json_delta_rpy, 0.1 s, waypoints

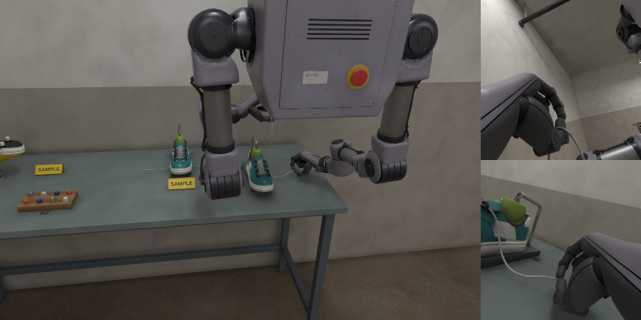R 503 -154 829, 39 48 -79, 81 23 54, 0, tips 15 39 108, 21 52 110, 5 43 68, -12 41 61, -27 38 55. L 334 -24 1136, -20 -90 -38, -27 42 -87, 0, tips 16 -39 108, 21 -49 109, 5 -44 68, -11 -41 61, -27 -38 55. Base. Camera -737 297 1496, 89 -16 -43, -17 -99 3

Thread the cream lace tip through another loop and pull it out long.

{"right": {"position": {"x": 0.6, "y": 0.4, "z": 0.5}, "rotation": {"roll": -0.2, "pitch": -0.4, "yaw": -0.1}, "grip": 0.01, "thumb": {"thumb_x": 0.0, "thumb_y": -0.2, "thumb_z": -0.2}, "index": {"index_x": 0.0, "index_y": 2.0, "index_z": 0.0}, "middle": {"middle_x": 0.0, "middle_y": 0.9, "middle_z": -1.6}, "ring": {"ring_x": 0.0, "ring_y": 0.0, "ring_z": 0.1}, "little": {"little_x": -0.2, "little_y": -0.1, "little_z": 0.1}}, "left": {"thumb": {"thumb_x": 0.9, "thumb_y": -1.9, "thumb_z": -1.1}, "index": {"index_x": 0.1, "index_y": 1.9, "index_z": -0.9}, "middle": {"middle_x": 0.0, "middle_y": 0.0, "middle_z": 0.6}, "ring": {"ring_x": 0.1, "ring_y": 0.0, "ring_z": 0.5}, "little": {"little_x": 0.2, "little_y": -0.1, "little_z": -0.1}}, "base": {"forward": -0.1, "left": 0.0, "turn_left": 0.0}}
